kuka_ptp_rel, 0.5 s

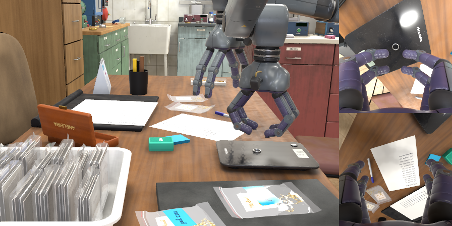R joints 95 6 -84 75 93 -98 -21, 666 114 878, 0 0 -100, 0 100 0, 151, tips 22 -87 176, 22 87 176, -22 87 176, -22 -87 176. L joints -28 129 23 121 -65 65 61, 466 209 805, 0 0 -100, 95 31 0, 29, tips 22 24 156, 22 -24 156, -22 -24 156, -22 24 156. Torso joints 439. Camera -62 1002 1101, 71 -66 -26, -68 -73 2

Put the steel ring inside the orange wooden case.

R: PTP_REL {A1 0.28, A2 -0.14, A3 -0.01, A4 -0.23, A5 0.23, A6 -0.10, A7 -0.06}
L: PTP_REL {A1 4.39, A2 -0.92, A3 1.35, A4 -0.68, A5 3.20, A6 5.17, A7 -1.39}
SET_torso({t1 -43.8})
